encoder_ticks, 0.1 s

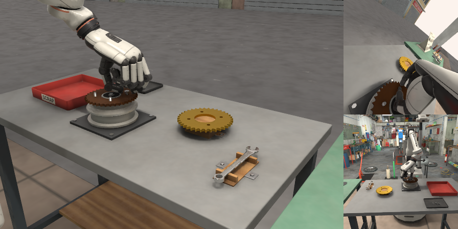R joints -11 6 116 -63 60 81, 593 -22 85, 3 -1 -100, 53 -85 2, 7, tips 24 46 155, 25 87 157, 9 62 106, -14 57 94, -30 56 85. Torso joints 409. Base. Camera 18 -751 409, 66 64 -39, 69 -73 -1
1928,2115,3370,1332,2735,2970,7,24,46,155,25,87,157,9,62,106,-14,57,94,-30,56,85,409,0,0,2048

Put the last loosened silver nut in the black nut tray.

1897,2216,3245,1303,2991,3070,7,24,46,155,25,88,157,9,62,106,-14,57,93,-30,56,85,409,0,0,2048
